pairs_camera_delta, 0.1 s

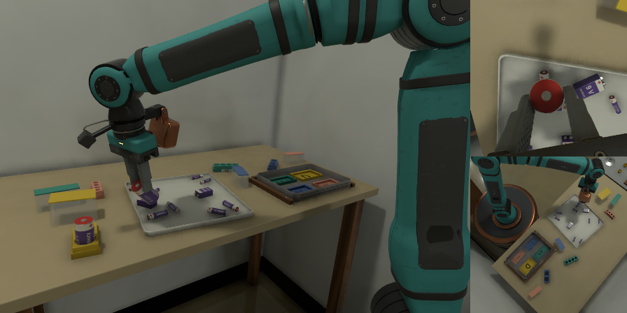R -211 60 679, 6 90 43, -78 -23 58, 33. Camera 367, 6 -95 -29

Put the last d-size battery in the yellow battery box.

position x=-21 y=+1 z=-16 rotation rx=-8.9 ry=-7.3 rz=+4.9 grip=-11
